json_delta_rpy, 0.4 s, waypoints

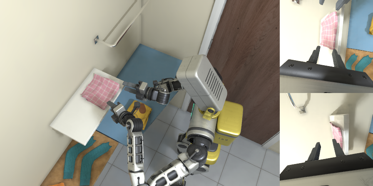R 474 -30 437, 98 -12 -14, -14 2 -99, 40. L 506 106 439, 75 -48 -46, -39 23 -89, 41. Base. Camera 200 612 1554, 15 -48 -86, -96 -29 0

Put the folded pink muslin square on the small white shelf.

{"right": {"position": {"x": 0.1, "y": 0.0, "z": -0.2}}, "left": {"position": {"x": -6.4, "y": 3.7, "z": 10.6}, "rotation": {"roll": 0.4, "pitch": -1.3, "yaw": -0.3}}, "base": {"forward": -0.1, "left": 0.0, "turn_left": 0.0}}
